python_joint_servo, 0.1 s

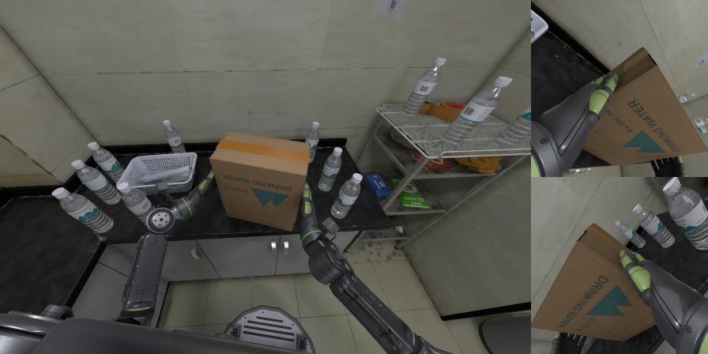R joints 4 24 -45 123 -32 -40 146, 442 -3 984, 52 85 -7, 84 -52 -16, 32, tips 55 104 74, 27 145 95, 4 156 100, -18 147 95, -40 123 85. L joints -6 13 12 115 72 -50 42, 465 168 989, 29 -95 -7, -94 -30 15, 31, tips 55 -105 74, 27 -146 94, 4 -156 99, -18 -147 95, -40 -124 84. Torso joints 467. Base. Head 7 47. Camera 101 10 1436, 68 8 -73, 12 -99 0
right.servo_j([0.065, 0.426, -0.783, 2.152, -0.559, -0.703, 2.540])
right.gripper.move(0.032)
right.move_thumb(0.055, 0.104, 0.074)
right.move_index(0.027, 0.145, 0.095)
right.move_middle(0.004, 0.156, 0.100)
right.move_ring(-0.018, 0.147, 0.095)
right.move_little(-0.040, 0.123, 0.085)
left.servo_j([-0.099, 0.222, 0.201, 2.013, 1.262, -0.877, 0.733])
left.gripper.move(0.031)
left.move_thumb(0.055, -0.105, 0.074)
left.move_index(0.027, -0.146, 0.094)
left.move_middle(0.004, -0.156, 0.099)
left.move_ring(-0.018, -0.147, 0.095)
left.move_little(-0.040, -0.124, 0.084)
torso.move(0.467)
base.move(0.000, 0.000, 0.000)
head.move(0.123, 0.812)

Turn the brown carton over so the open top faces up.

right.servo_j([0.079, 0.432, -0.793, 2.149, -0.534, -0.689, 2.537])
right.gripper.move(0.027)
right.move_index(0.027, 0.143, 0.098)
right.move_middle(0.004, 0.153, 0.102)
right.move_ring(-0.018, 0.143, 0.099)
right.move_little(-0.040, 0.122, 0.086)
left.servo_j([-0.093, 0.224, 0.193, 2.005, 1.280, -0.887, 0.725])
left.gripper.move(0.029)
left.move_thumb(0.056, -0.104, 0.075)
left.move_index(0.027, -0.143, 0.097)
left.move_middle(0.005, -0.152, 0.103)
left.move_ring(-0.018, -0.144, 0.099)
left.move_little(-0.040, -0.122, 0.086)
head.move(0.122, 0.810)
